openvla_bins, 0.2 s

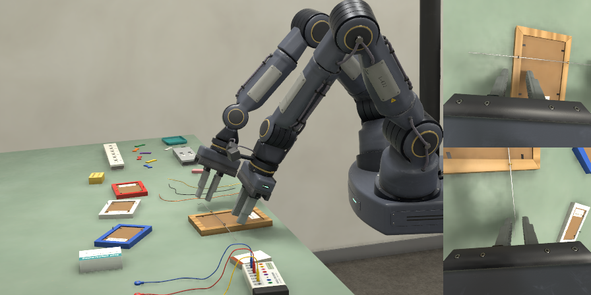R -47 126 1962, -37 93 2, -88 -34 -34, 19. L 43 162 1771, -40 88 26, -29 -39 87, 32. Camera 582, -5 -98 -22

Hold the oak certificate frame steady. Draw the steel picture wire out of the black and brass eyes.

127 136 129 128 128 128 43 126 136 130 128 128 128 74
